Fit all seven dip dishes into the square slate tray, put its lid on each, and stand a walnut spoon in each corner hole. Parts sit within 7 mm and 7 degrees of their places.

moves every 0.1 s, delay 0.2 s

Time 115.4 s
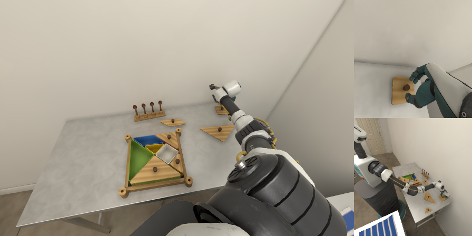C546 R578655426500600500540500592034t515522624i523572625m507571625r490540566l479539560e568600322 E460546

R497516501t500504500i500495500m500495500
R498513499t500503500i500495500m500495500
R499507498t500503500i500495500m500495500
Rt500503500i500495500m500495500
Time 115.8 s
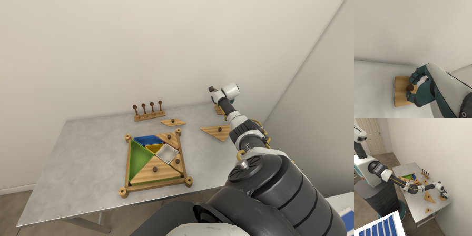C546 R578661427500600499540500592025t515527624i523566625m507566625r490540566l479539560e563601323 E460546

Rt500503500i500495500m500494500
Rt500504500i500495500m500495500
Ri500495500m500499500
Rt499499500i500495500
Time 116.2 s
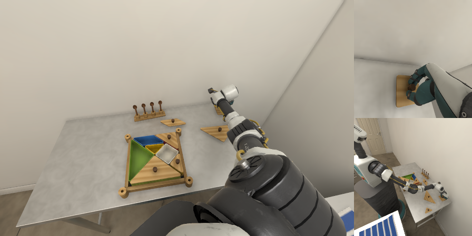C546 R578662427500600500540500592015t515529624i523560625m507560626r490540566l479539560e561602324 E460546

Rt500502500i500499500m499497499
Rt500508498i499498499m499494498r500500499l500500499
Rt501513497i499497498m499493497r500500497l501500497
R499496497i499496498
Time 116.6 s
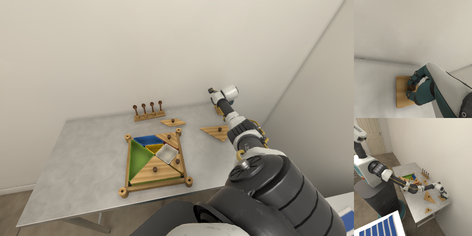C546 R578662427500600500540500592014t515529625i524557626m506559626r490540566l479539560e561602324 E460546

R499489497i499495498m500493497r500500497l501501497
R500480498r500500497l501500497
R500474498t500511497l500500498
R499472498r500500497l500500498
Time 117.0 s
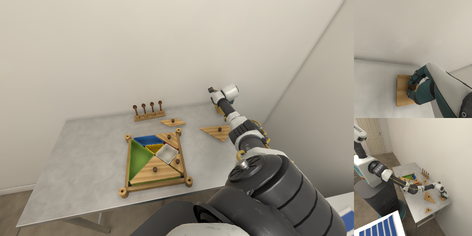C546 R578660427500600500540500592011t516532624i523556625m506558625r490540562l479540556e563602323 E460546

R499474498l500500498
R500479498i499495498r500501497l500501498
R500488498t500512496l500501498
hold
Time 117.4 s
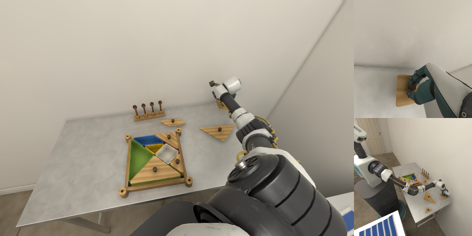C546 R578650427500600500540500592011t515532624i523556625m506558625r491540559l479539553e568599322 E460546

R499497498r499501498l500501499
hold
Rr499501499l500501499
B501503497
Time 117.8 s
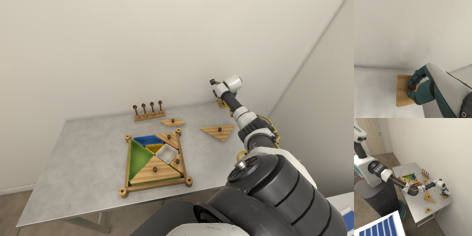C546 R578648427500600500540500592010t515532624i523556625m506558625r490541557l479541552e570598322 E460546

B505511487
B511522473
B517532460
B522541450
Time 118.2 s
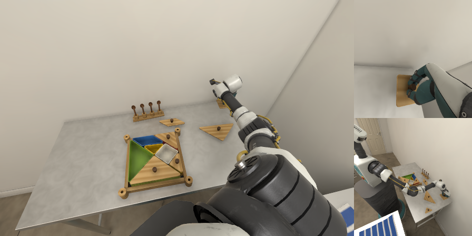C547 R577649426500600499540501592010t515532624i523556625m506558625r490542556l478542551e568598322 E460546

B526549441
B529553435
B531555432
B531554433
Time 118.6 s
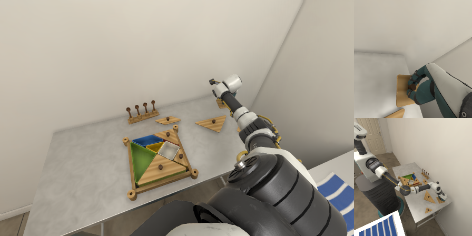C546 R577648426500600500540500592010t515532624i523556625m506558625r490542556l478542551e570598325 E460546

B529551437
B525545443
B521539451
B516530463
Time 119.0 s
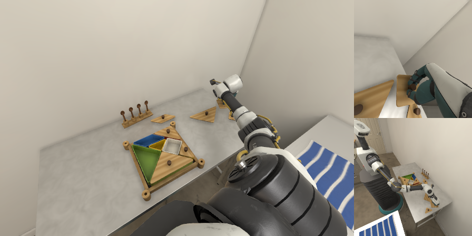C546 R578648427500600500540500592010t515532624i523556625m506558625r490542556l478542551e572598325 E460546

B510519476
B504508489
hold
hold
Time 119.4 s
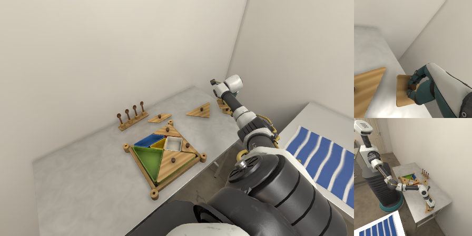C546 R579648427500600500540500592010t515532624i523556625m506558625r490542556l478542551e571598324 E460546

hold
hold
hold
hold
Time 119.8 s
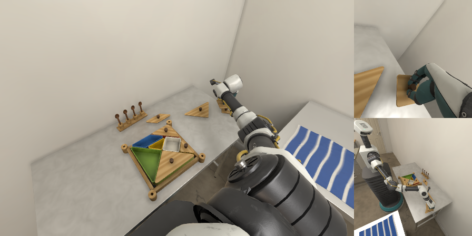C547 R577648427500600500540500592010t515532624i523556625m506558625r490542556l478542551e569598322 E460546

hold
hold
R491496496500497500500
R480492493500494500500
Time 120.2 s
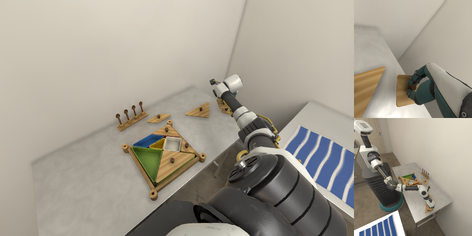C546 R578648427500600500540500592010t515532624i523556625m506558625r490542556l478542551e570598322 E460546

R467490488500490499500
R457489485500486500500
R449490480500483500500
R446491477500481500500t500513496i499494498m500492497r500501500
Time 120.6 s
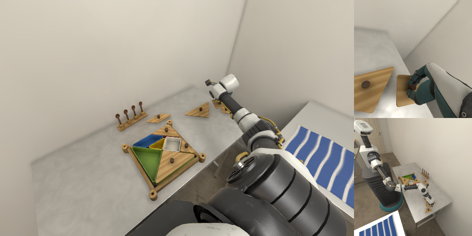C546 R568646424501600500530500595010t515532624i523556625m506558625r490542556l478542551e573599320 E460546

R445493473499480500500t500514496
R446493470499479499500
R447493467499479499500
R448493463499479500500
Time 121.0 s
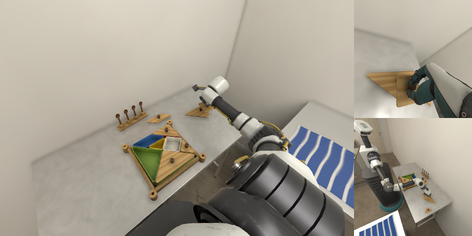C546 R546643414502600500503500600010t515532624i523556625m507558626r490543556l478542551e577601315 E460546

R451494460499479500500
R454494458499478500500
R457494455499478500500
R458494452499479500500
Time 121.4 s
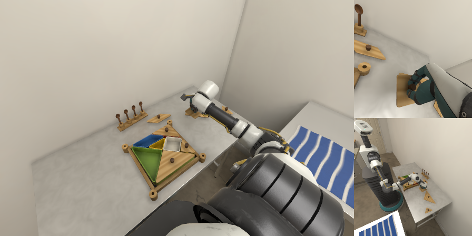C546 R525641398503600500473501596010t515532624i523556625m507558626r490543556l478542551e578604311 E460546

R461495450499479500500
R464495448499479500500
R468495447498480500500
R471498446498481500500
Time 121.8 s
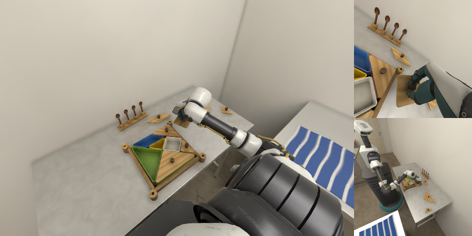C546 R509639379504600501445502583010t515532624i523556625m507558626r490543556l478542551e579608306 E460546

R476507453499483499500
R482516463499487499500
R488518476499492500500
R493515486499495500500
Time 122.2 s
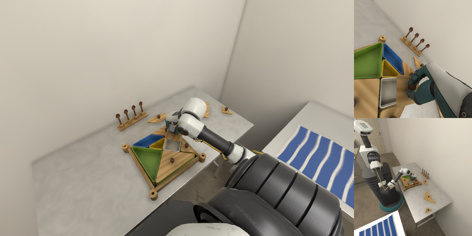C546 R498640358505600500426503567010t515532624i523556625m507558626r490543556l478542551e575617298 E460546

R497508494
R498502498
hold
hold
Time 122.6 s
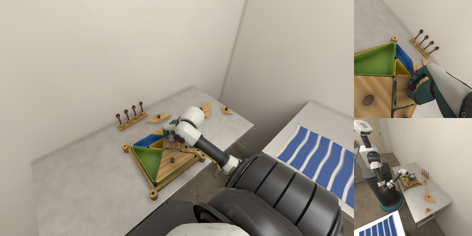C546 R496646353505600500422504562010t515532624i523556625m507558626r490543556l478542551e570624290 E460546

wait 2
R498499500
R498500501
hold
R499499500
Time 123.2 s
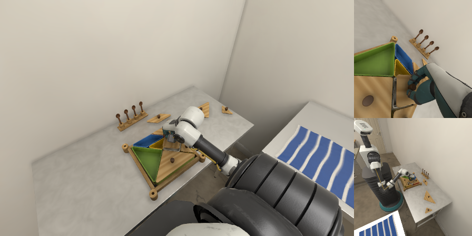C546 R496646353505600500422504562010t515532624i523556625m507558626r490543556l478542551e569624289 E460546

hold
hold
R501501497501501500500
R502503496502502500500
R501504497502501500500
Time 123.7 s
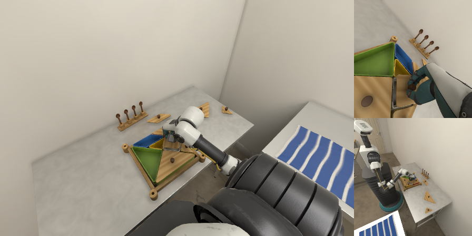C546 R496646353505600500422504562010t515532624i523556625m507558626r490543556l478542551e569624289 E460546

R499505498
R499505499
R499505500
R499505500
